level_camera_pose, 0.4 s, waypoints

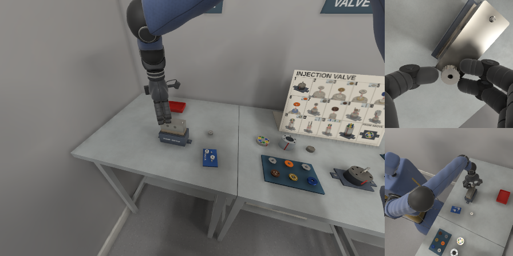R -129 360 492, 0 100 0, 30 0 -95, 27, tips 0 -26 158, 15 24 160, -15 24 160. Base. Head 3 40. Camera 479, 0 65 76, 100 0 0
R468590373500600500530500405027t500500500i500500500m500500500 B500500500 E500500

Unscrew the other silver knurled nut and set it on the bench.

R468590373500600501451500413027 E501500
